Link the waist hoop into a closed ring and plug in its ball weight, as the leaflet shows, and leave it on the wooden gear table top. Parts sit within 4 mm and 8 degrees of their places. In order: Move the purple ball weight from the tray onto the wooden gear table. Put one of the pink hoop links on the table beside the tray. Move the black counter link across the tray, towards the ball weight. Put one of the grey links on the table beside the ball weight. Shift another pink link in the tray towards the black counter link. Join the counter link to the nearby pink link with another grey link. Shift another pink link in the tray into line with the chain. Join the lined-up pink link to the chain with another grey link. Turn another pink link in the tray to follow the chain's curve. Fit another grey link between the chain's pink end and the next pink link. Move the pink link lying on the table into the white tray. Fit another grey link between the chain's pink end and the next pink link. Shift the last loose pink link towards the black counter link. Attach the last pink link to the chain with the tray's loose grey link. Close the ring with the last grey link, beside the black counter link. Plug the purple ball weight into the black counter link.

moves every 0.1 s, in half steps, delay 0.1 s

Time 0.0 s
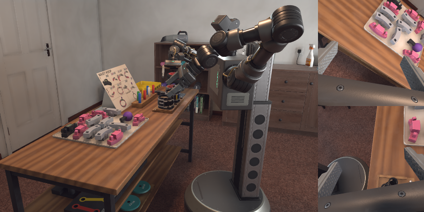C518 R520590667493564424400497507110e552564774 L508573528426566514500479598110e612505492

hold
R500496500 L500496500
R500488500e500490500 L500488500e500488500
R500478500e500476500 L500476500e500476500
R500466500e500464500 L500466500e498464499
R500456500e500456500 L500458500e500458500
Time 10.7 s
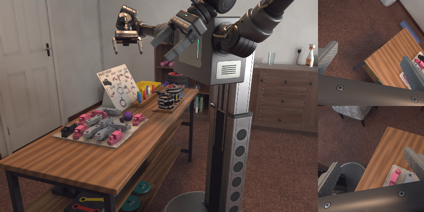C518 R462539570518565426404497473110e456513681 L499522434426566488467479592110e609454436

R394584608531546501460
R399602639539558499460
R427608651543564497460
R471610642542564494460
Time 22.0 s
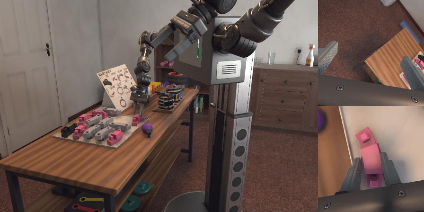C518 R465637621483591462406497535031e479534697 L499522434426566488467479592110e609454435

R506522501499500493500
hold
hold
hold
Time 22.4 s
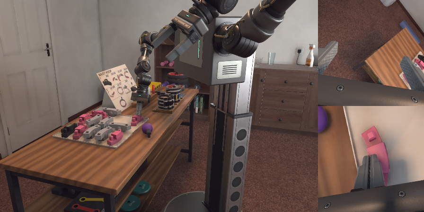C518 R467637620485591461406499535000e479534697 L500522434426566488467479592110e609454435

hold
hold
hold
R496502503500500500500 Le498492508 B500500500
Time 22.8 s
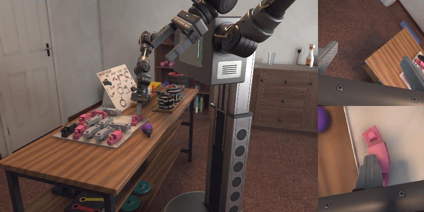C518 R467637620486591461406500534000e479534697 L500522434426566488467479592110e609454435

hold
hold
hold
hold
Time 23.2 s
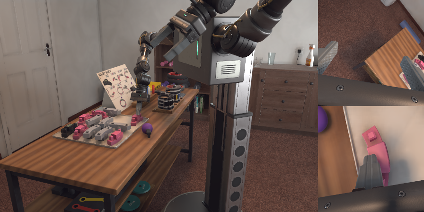C518 R466637620486591460406500534000e479534697 L499522434426566488467479592110e609453437

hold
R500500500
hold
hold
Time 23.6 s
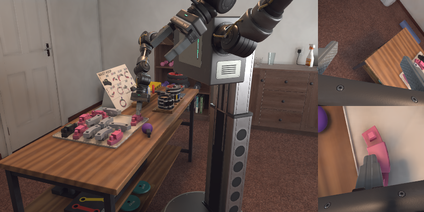C518 R466637620486591461406500534000e479534697 L499522434426566488467479592110e609453437

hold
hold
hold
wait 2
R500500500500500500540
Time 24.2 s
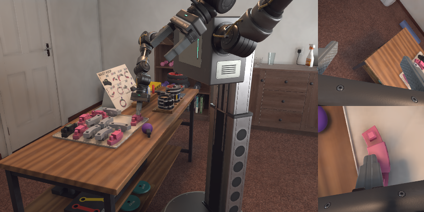C518 R466637620486591461406500534000e479534697 L499522434426566488467479592110e609453437

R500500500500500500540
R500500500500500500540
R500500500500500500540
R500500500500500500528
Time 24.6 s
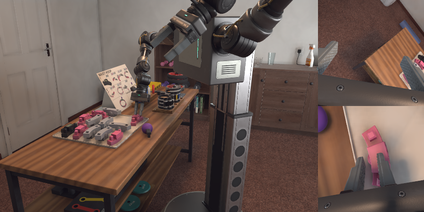C518 R466637620486591461406500534029e479534697 L499522434426566488467479592110e609453437

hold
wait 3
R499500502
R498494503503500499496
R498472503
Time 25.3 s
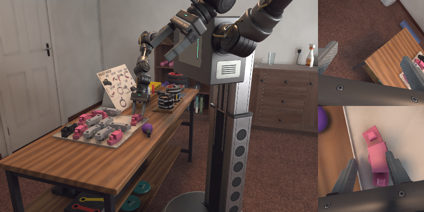C518 R466637620486591461406500534049e479533697 L499522434426566488467479592110e609453436

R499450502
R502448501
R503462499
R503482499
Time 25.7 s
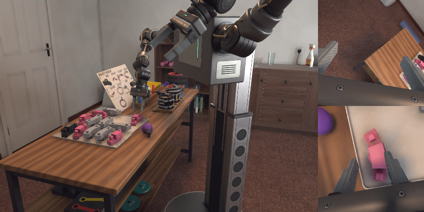C518 R466629621486591462406500534045e482529699 L499522434426566488467479592110e609453436

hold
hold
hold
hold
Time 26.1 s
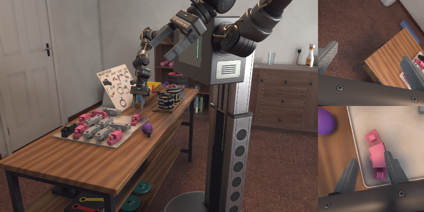C518 R466627621486591462406500534045e482528700 L499522434426566488467479592110e609453436

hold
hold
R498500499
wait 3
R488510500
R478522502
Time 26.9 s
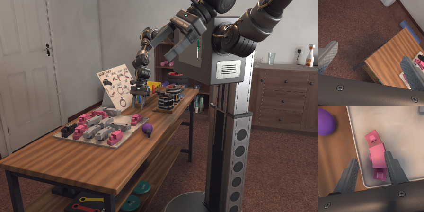C518 R466627621486591462406500534045e482528700 L499522434426566488467479592110e609453436

R478544502
R490556501
R500554500
R502536501
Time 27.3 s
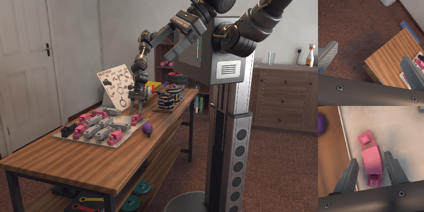C518 R463636621486591462406500534045e479532698 L499522434426566488467479592110e609453436

R502520501
R500510500
hold
hold
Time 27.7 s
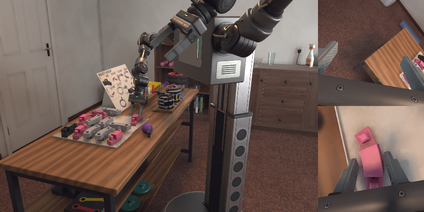C518 R463640621486591462406500534045e478535696 L499522434426566488467479592110e609453436

hold
R500498500500500500460
R500498500500500500460
R500500500500500500460
R500500500500500500460
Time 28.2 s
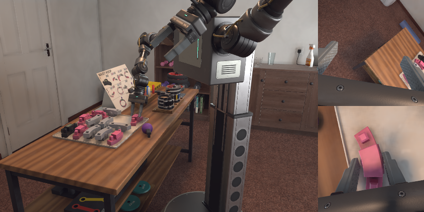C518 R463640621486591462406500534034e478535696 L499522434426566488467479592110e609453436

hold
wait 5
R500486500
R500468500
R499442497
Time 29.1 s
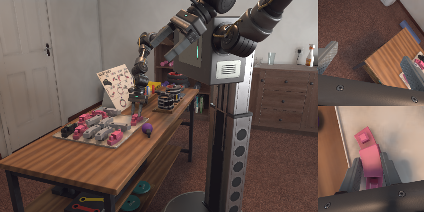C518 R463638621486591462406500535033e478535696 L499522434426566488467479592110e609453436

R499428493500498500500
R492438473500490500500
R483462445500478500500
R470486410500464500500
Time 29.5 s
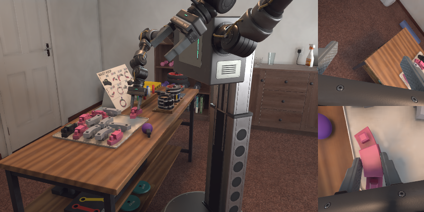C518 R462627618487591461405500531033e480529698 L499522434426566488467479592110e609453436

R461496386500456500500e400560421
R456500370500450500500e384560396
R456500365500448500500e384550380
R457498364500446500500
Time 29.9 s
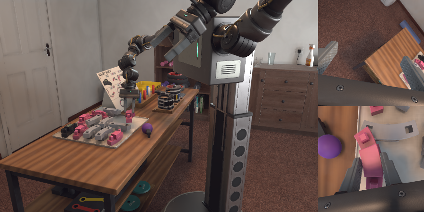C518 R454626592501591459400500497033e458542679 L499522434426566488467479592110e609453437

R458498366500448500500
R458498366500448500500
R457500368500448500500
R455498367499448502500
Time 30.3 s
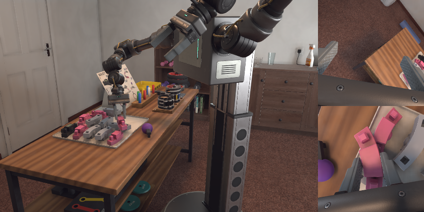C518 R447626570514591461406500466033e444546659 L499522434426566488467479592110e609453437

R456498370501448503500
R456498370499448502500
R457500373499448502500
R460502383499454502500
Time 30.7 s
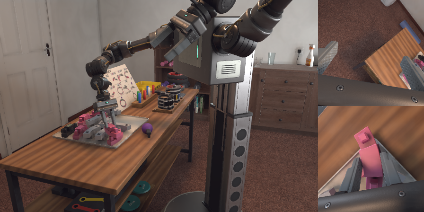C518 R439626544527591468424500435033e434546627 L499522434426566488467479592110e609453437

R464504400501460503500
R475518431501472503500
R486536460499484502500
R494558485500494500500
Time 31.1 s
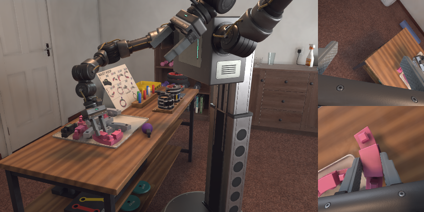C518 R433628527533591476442500419033e433542597 L499522434426566488467479592110e609453437

R497566498e515526469
R499556502e511518481
R497536501499500502500e505508491
R500518500
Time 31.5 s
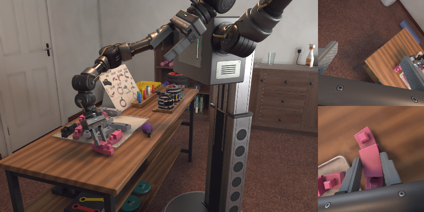C518 R432639526534591477443500418033e436546590 L499522434426566488467479592110e609453437

hold
hold
hold
hold
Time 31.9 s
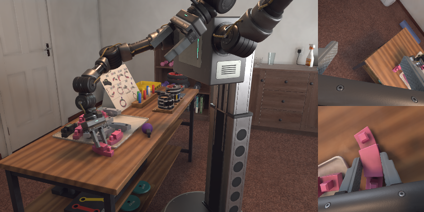C518 R432641526533591476443499418033e437547590 L499522434426566488467479592110e609453437

R500500500500500500513
hold
hold
hold
R499490502
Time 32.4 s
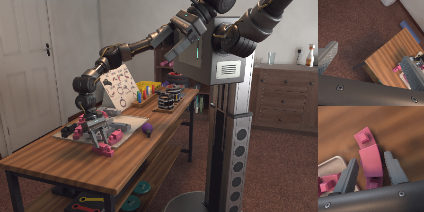C518 R432641525533591476443499418046e436547590 L499522434426566488467479592110e609453437

R499476502
R489454512500508500500
R474436527500518500500
R449436550500534500500
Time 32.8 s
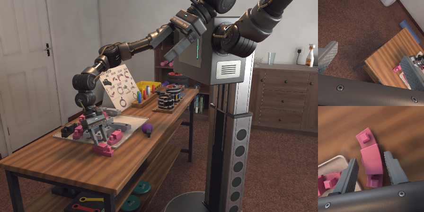C518 R432637526533591476442499418046e435545592 L499522434426566488467479592110e609453437

R427458574499550497500
R407480592499564497500
R399496599499568497500
R394498603498570499500
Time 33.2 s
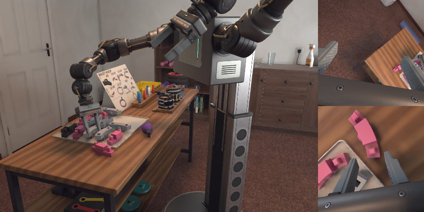C518 R416627541523591466417500444046e431541616 L499522434426566488467479592110e609453437

R394500603498572499500
R397500605498572499500
R396500604499570502500
R397500605499568502500
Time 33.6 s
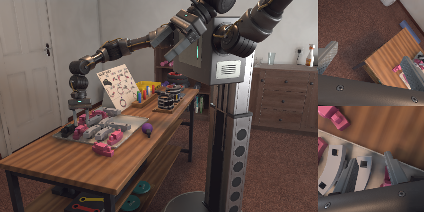C518 R399627558508591458401500483046e433542629 L499522434426566488467479592110e609453437

R404500598499564502500
R420500581498554499500
R443500557500538500500
R468500533500522500500
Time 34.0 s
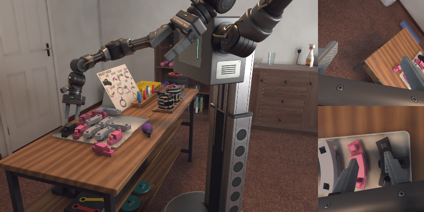C518 R380627577489590458403500525046e435543639 L499522434426566488467479592110e609453437

hold
hold
hold
hold
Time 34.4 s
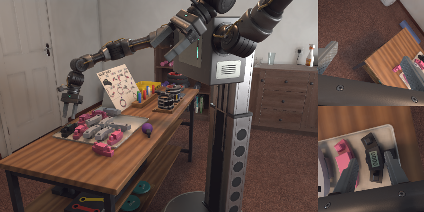C518 R376627581485590459406500535046e435543640 L499522434426566488467479592110e609453437

R498510499
R497522498
R498544499
R500556500
R502554501
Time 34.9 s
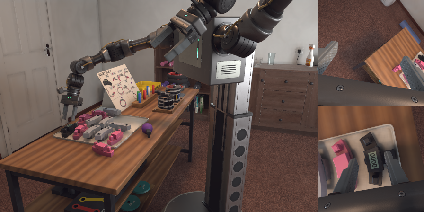C518 R375631581485590459406500535046e435545638 L499522434426566488467479592110e609453437

R500536500
R500520500
R500510500
hold
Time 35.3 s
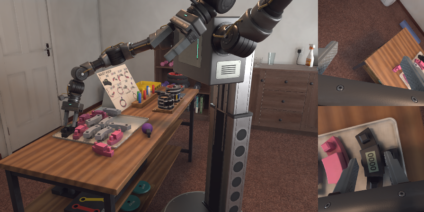C518 R375639581486590459406501534046e436550634 L499522434426566488467479592110e609453437

hold
R500500500500500500460
R500500500500500500460
R500500500500500500460
